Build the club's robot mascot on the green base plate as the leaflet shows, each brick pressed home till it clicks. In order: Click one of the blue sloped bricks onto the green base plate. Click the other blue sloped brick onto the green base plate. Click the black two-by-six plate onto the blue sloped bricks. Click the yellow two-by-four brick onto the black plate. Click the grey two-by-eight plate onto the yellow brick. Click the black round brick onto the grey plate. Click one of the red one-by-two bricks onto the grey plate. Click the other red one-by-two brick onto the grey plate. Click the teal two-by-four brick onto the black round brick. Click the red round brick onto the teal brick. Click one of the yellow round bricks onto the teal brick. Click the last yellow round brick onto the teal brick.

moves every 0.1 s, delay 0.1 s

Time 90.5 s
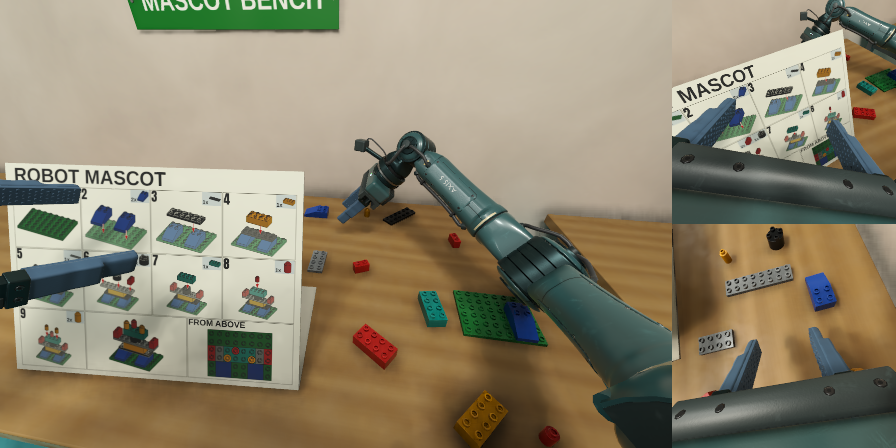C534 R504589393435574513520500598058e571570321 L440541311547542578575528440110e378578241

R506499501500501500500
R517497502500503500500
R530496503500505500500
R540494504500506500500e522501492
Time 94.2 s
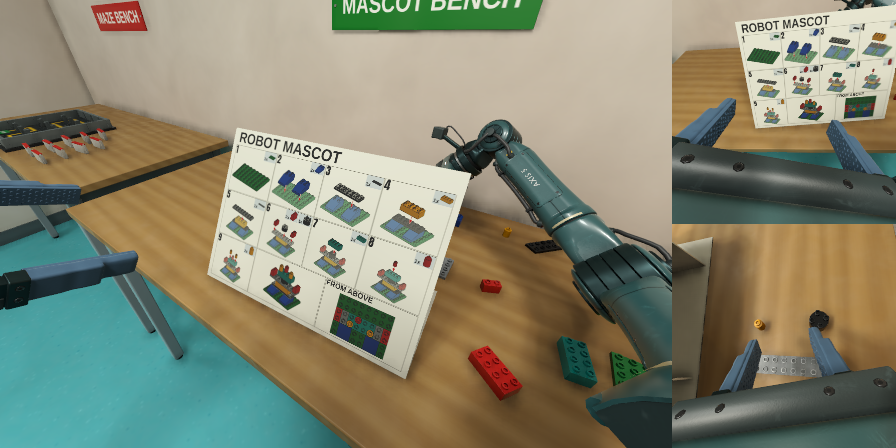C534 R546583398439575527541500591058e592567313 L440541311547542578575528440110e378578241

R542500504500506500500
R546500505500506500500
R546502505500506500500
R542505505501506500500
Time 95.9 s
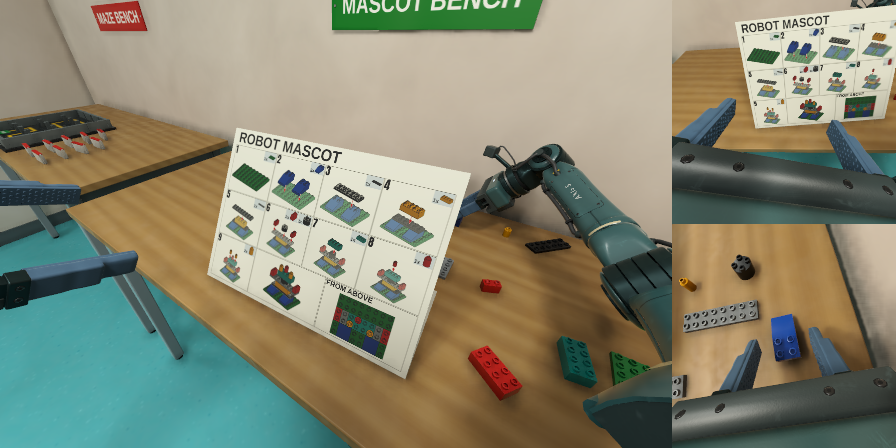C534 R577596404445574538557500582058e598565309 L440541311547542578575528440110e377578241

R499507500
hold
R500501500
hold
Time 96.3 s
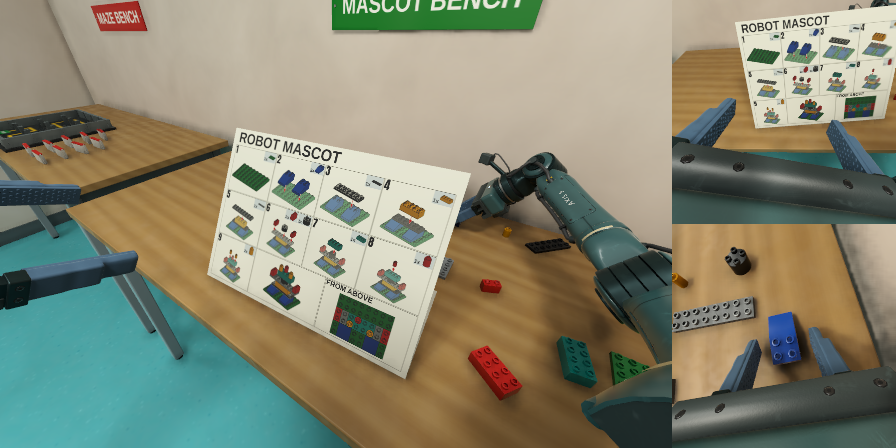C534 R577599404445574538557500582058e597567309 L440541311547542578575528440110e378578241

R500500500500500500460
R500500500500500500460
R500500500500500500460
R500500500500500500460
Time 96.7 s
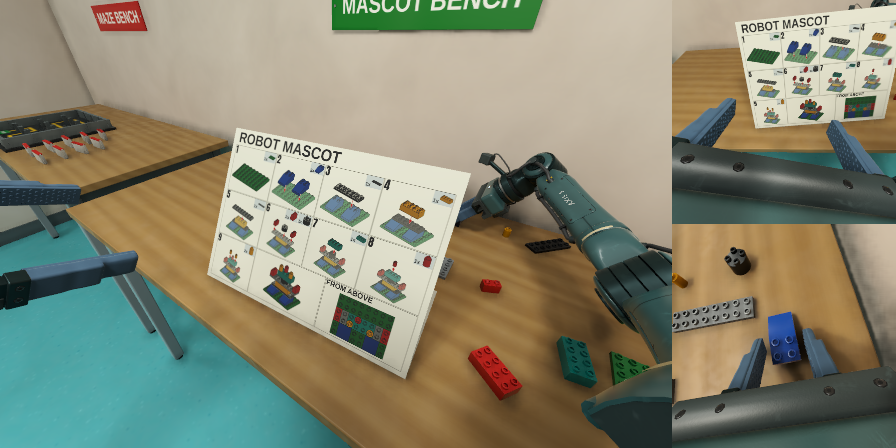C534 R577599405445574538557500582041e597567309 L440541311547542578575528440110e378578241

R500500500500500500464
hold
hold
hold
R500489500
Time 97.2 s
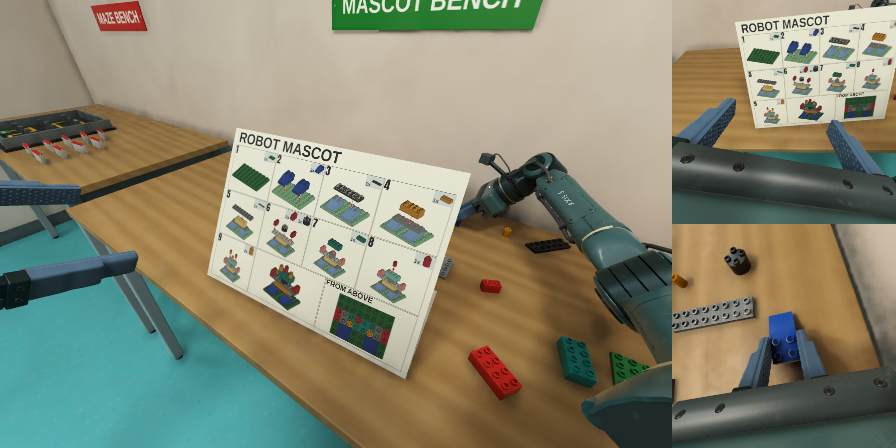C534 R577599405445574538557500582030e597567309 L440541311547542578575528440110e378578241

R499478499
R494470496501495501500
R488468492502489503500
R480467486502485505500
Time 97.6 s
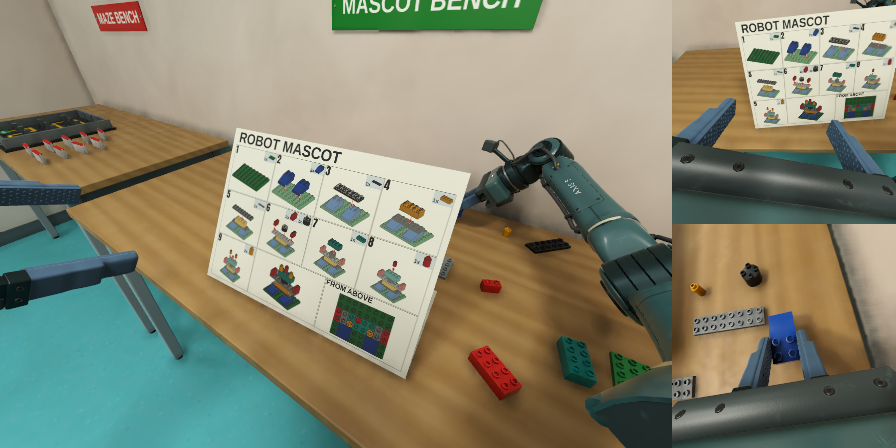C534 R575590403442573536553500585030e598564310 L440541311547542578575528440110e378578241

R474467480502484506500
R469470476502483506500
R465477473502483506500e499507499
R463482471501483506500
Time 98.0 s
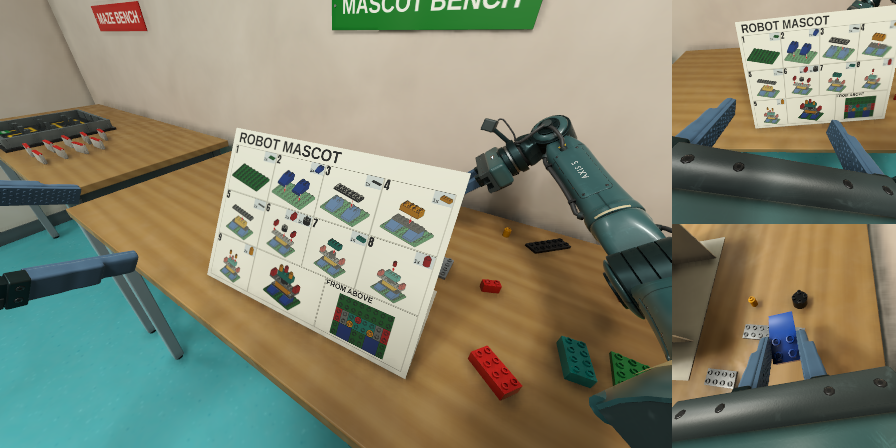C534 R563576395430567523531500595030e598562310 L440541311547542578575528440110e378578241

R463485471501483506500
R465485472501483506500
R469486475500485506500
R475487480500488505500
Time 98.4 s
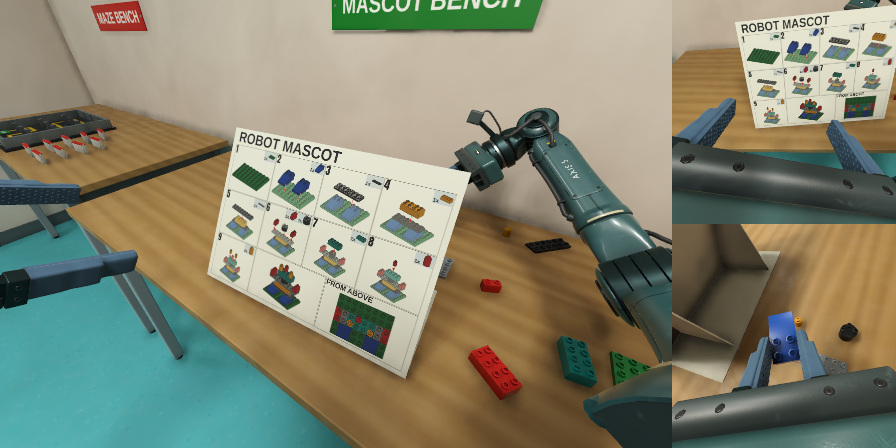C534 R548570382421561506507500600030e597565310 L440541311547542578575528440110e377578241

R482489486500491503500
R491493493
hold
hold
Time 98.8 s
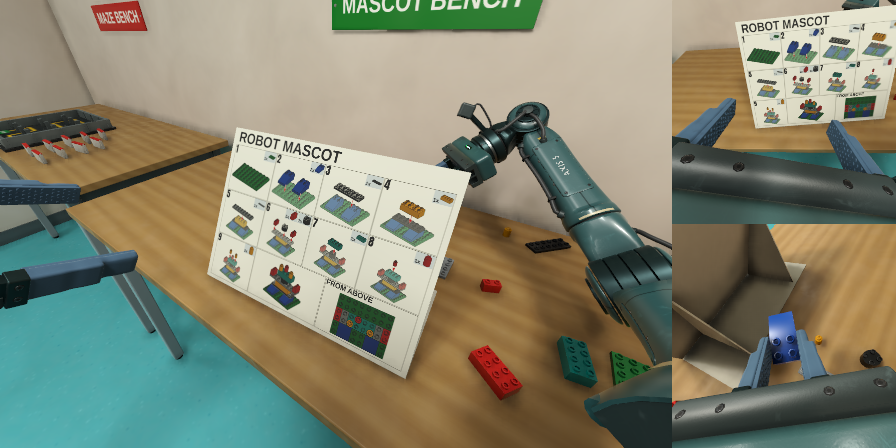C534 R541566377418558497496500600030e595566311 L440541311547542578575528440110e378578241

hold
R500500500
B499500499
B494498489
B483494472
R502500499500500501500 B473491455
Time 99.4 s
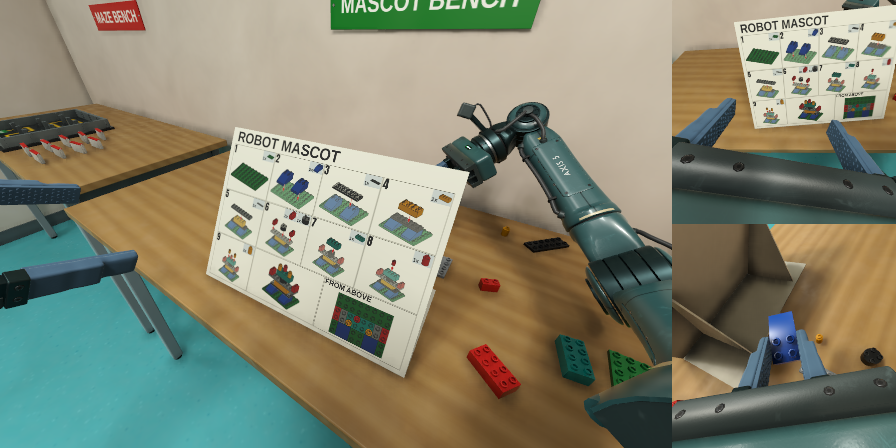C534 R541566377418558497496500600030e595566311 L440541311547542578575528440110e378578241

R502499499 B466490445
B466490445
B471491453
B481494468
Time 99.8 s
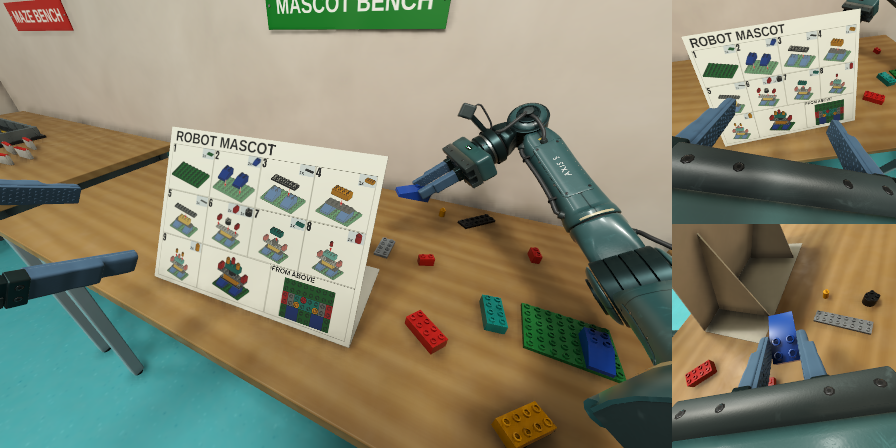C534 R541566377418557497497500600030e595566311 L440541311547542578575528440110e377578241

B492497486
hold
hold
hold
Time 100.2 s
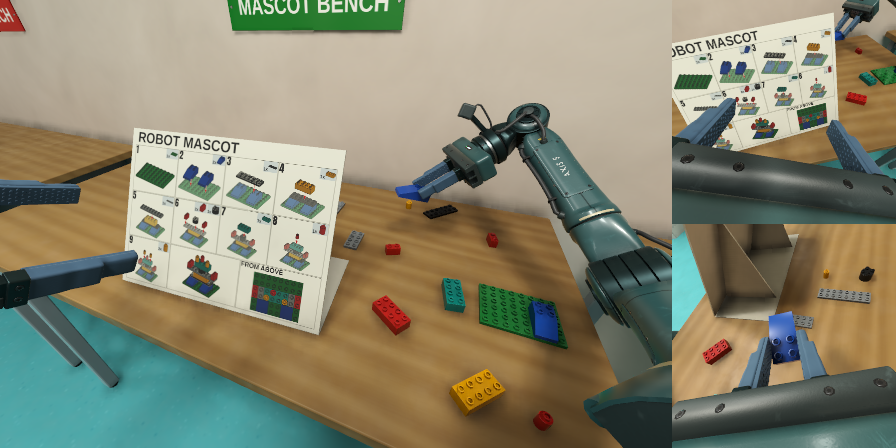C534 R541566377418557497497500600030e595566311 L440541311547542578575528440110e377578241

hold
hold
R502503496500496499500
R505506491500491498500
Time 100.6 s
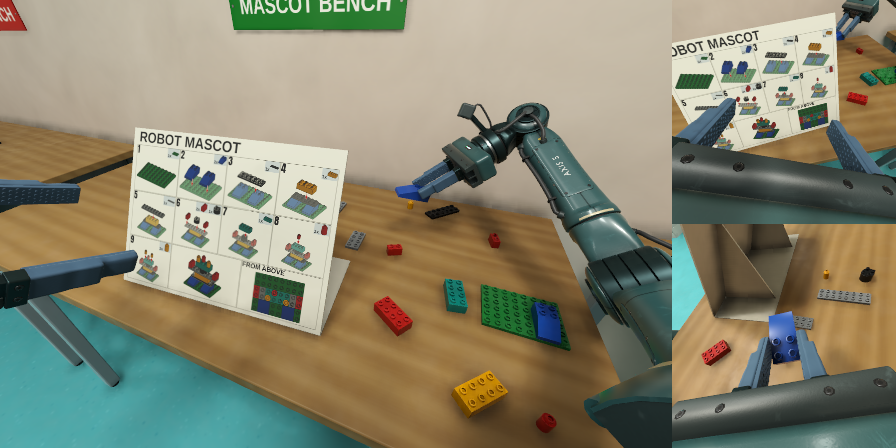C534 R541566377418557497496500600030e595566311 L440541311547542578575528440110e377578241

R507508487500487498500e500495501
R509510484501484497500e502491502
R510511483501483497500e502490503
R510511483501482497500e502490501
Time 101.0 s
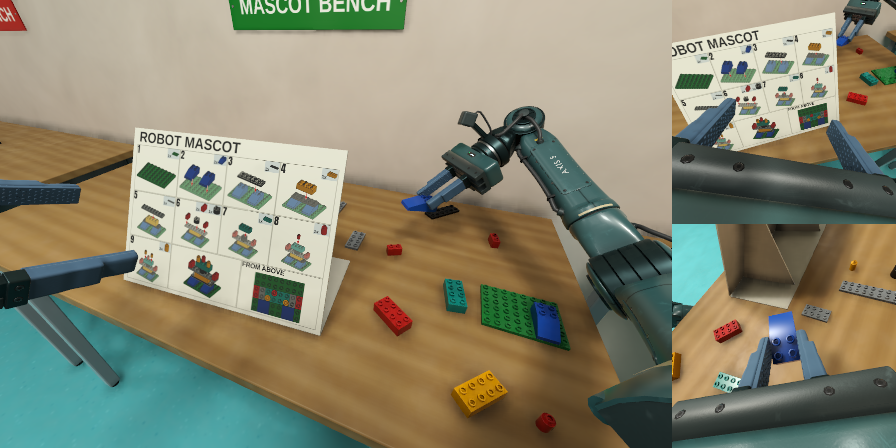C534 R544570371423561481476500597030e595564312 L440541311547542578575528440110e377578241

R511511484501483497500e501491502
R511511484501483497500e501491502
R510511484501483497500e503489501
R510510485502483497500e505485500
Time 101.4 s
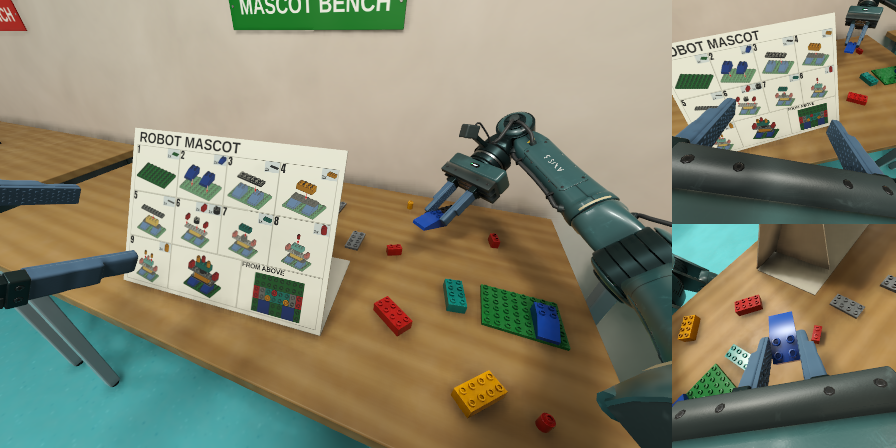C534 R549575364433564463452500587030e595560313 L440541311547542578575528440110e377578241

R511510485502483497500e506482499
R511511485502483497500e507479497
R512511485502483498500e506480498
R512511485503483498500e505483499
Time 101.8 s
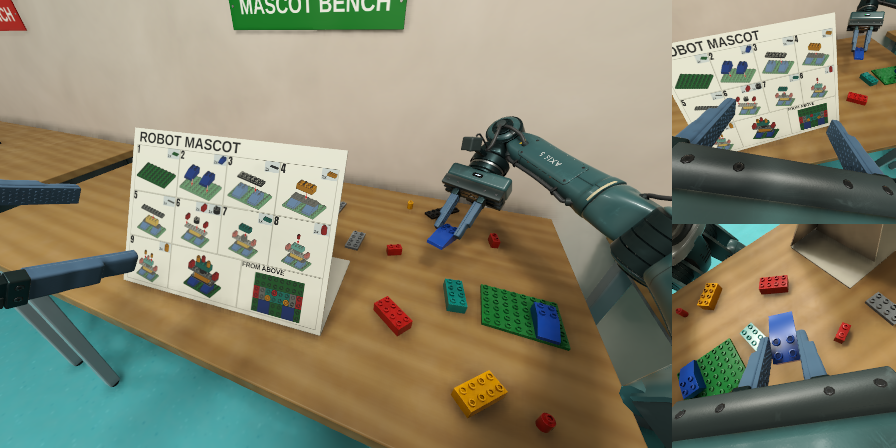C534 R553580358447568450431500572030e598553313 L440541311547542578575528440110e378578241

R512512485503483498500e505486497
R511512485502483498500e504486497
R511511487502485498500e503489498
R510509488502486498500e503493498
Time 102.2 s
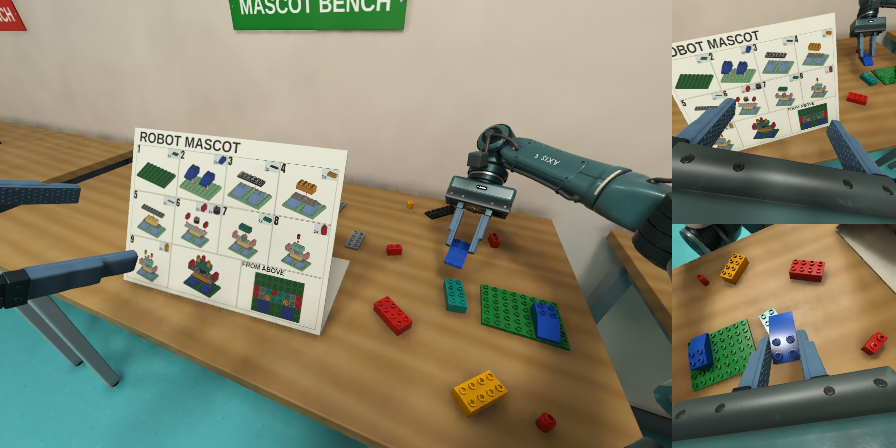C534 R558585351463572441415500553030e600546312 L440541311547542578575528440110e377578241

R508507490502488499500e503494498
R505506493502491499500
R503503497
R501501499500499500500
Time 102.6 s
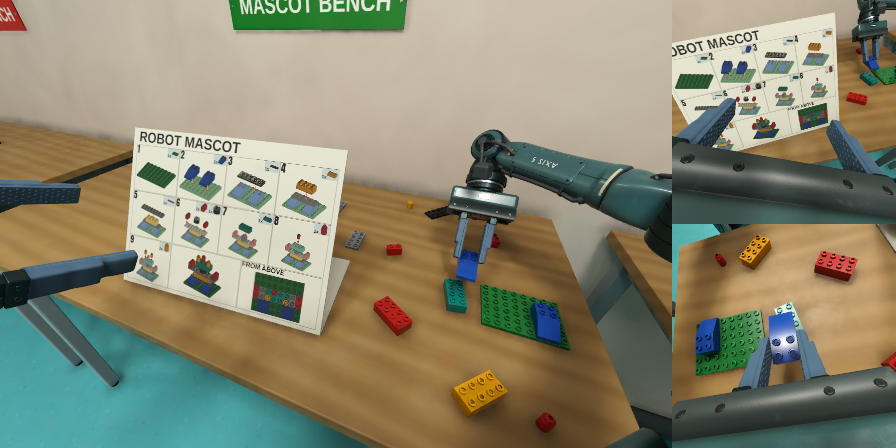C534 R561588347474574438408500539030e601543311 L440541311547542578575528440110e377578241

hold
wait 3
R499500501
hold
hold
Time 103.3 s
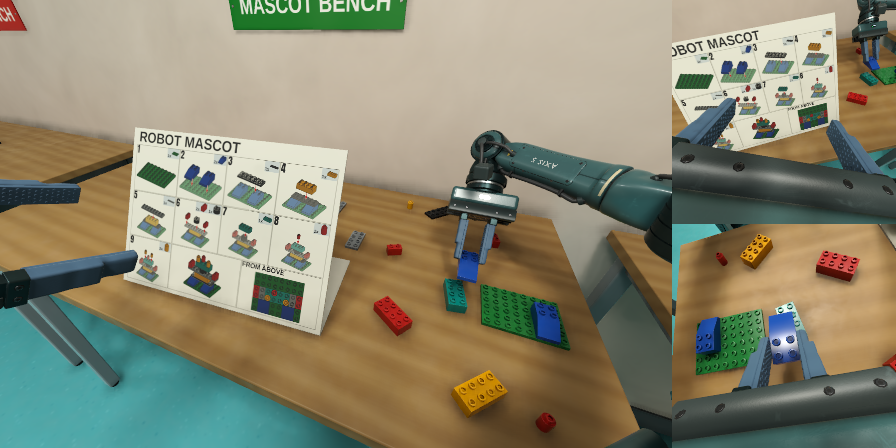C534 R561588347474574438408500539030e601544311 L440541311547542578575528440110e377578241

hold
R510503486
R520506472
R525508466
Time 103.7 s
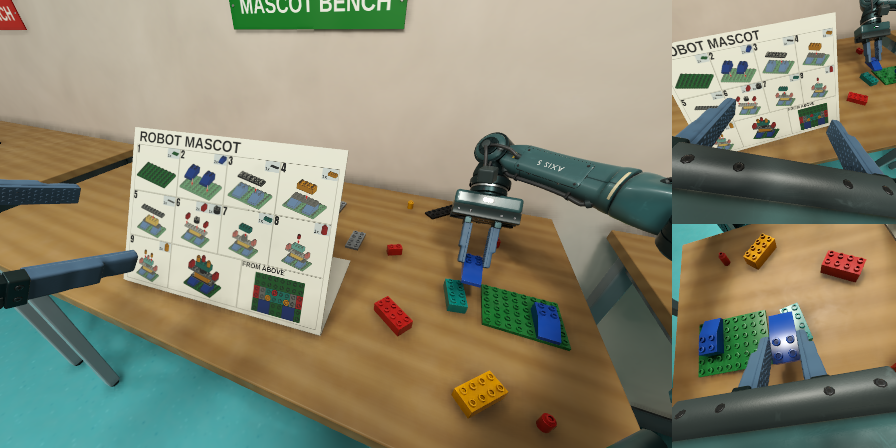C534 R564589343474574438408500539030e603544309 L440541311547542578575528440110e378578241

R523510469500500500500
R517512477
R510512486
R504511494
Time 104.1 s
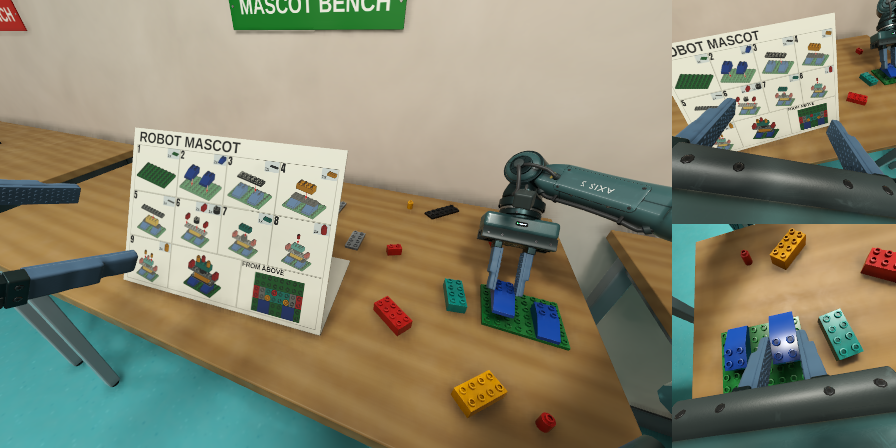C534 R572593332474574438408499539030e614545297 L440541311547542578575528440110e377578241

R502509498
R501505500
R500502501
hold
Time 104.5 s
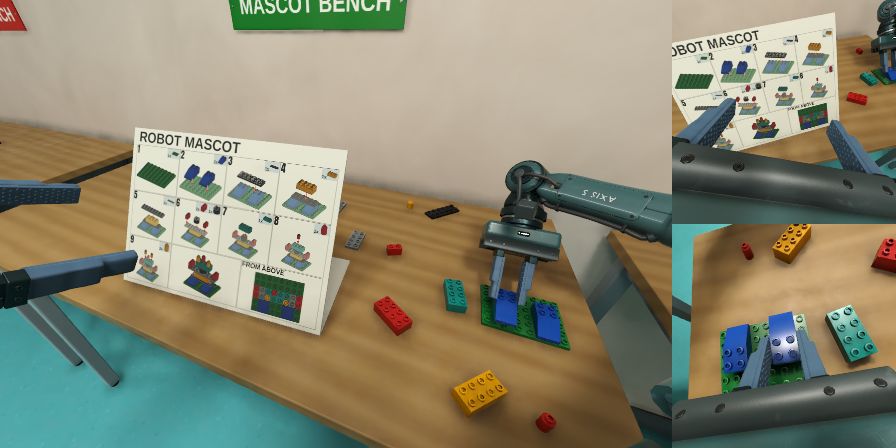C534 R573596331474574438408500539030e615545296 L440541311547542578575528440110e377578241

hold
R500501500501500499500
R499503499
R499503499
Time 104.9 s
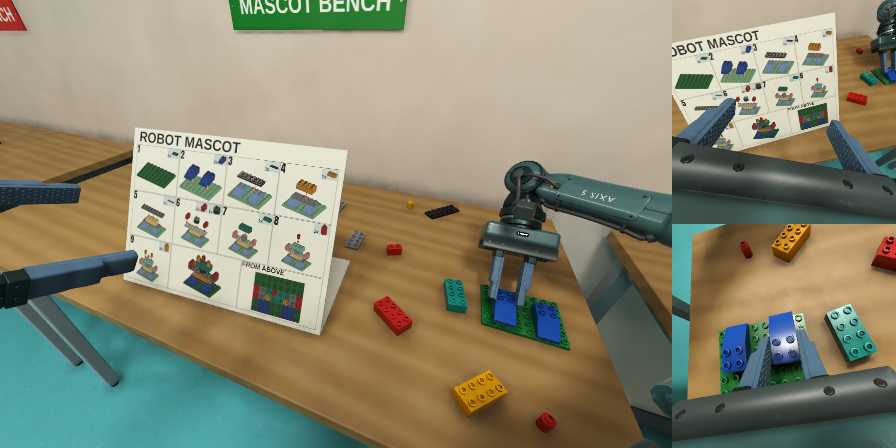C534 R573597331474575439408500539030e615545296 L440541311547542578575528440110e377578241

R500504499
R501504500
R501506500
R501508500501500499500
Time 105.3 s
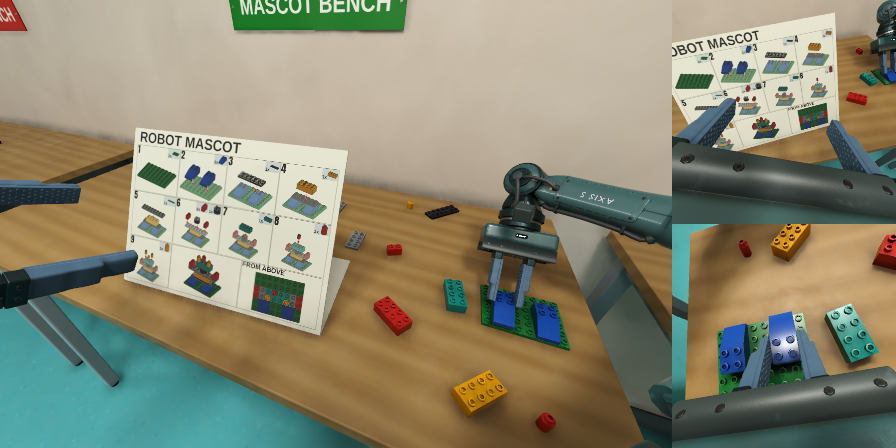C534 R573597331474575439408500539030e615546296 L440541311547542578575528440110e378578241

R501510500
R501512500
R501514500502500500500
R501516500
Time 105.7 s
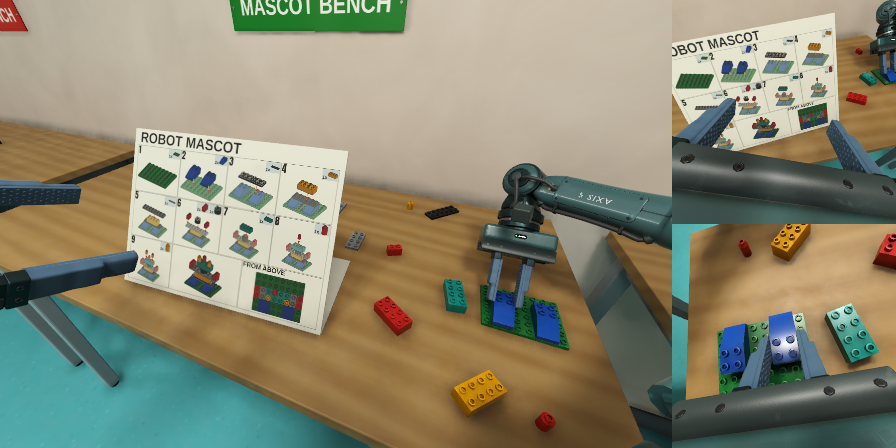C534 R573598331475575439408500539030e615546297 L440541311547542578575528440110e378578241

R501518501502500499500
hold
hold
hold
R501509500501500499500
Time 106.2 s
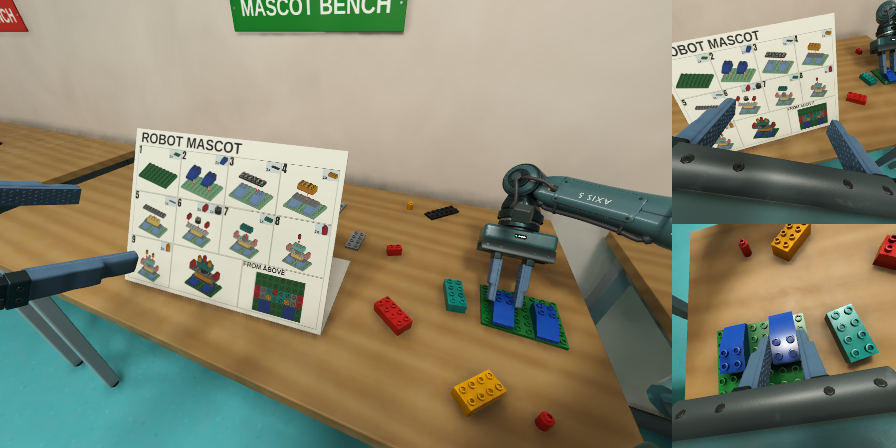C534 R573598332475575439408500538030e615546297 L440541311547542578575528440110e378578242

R501500500500500500500
R501497500
R500496501
hold
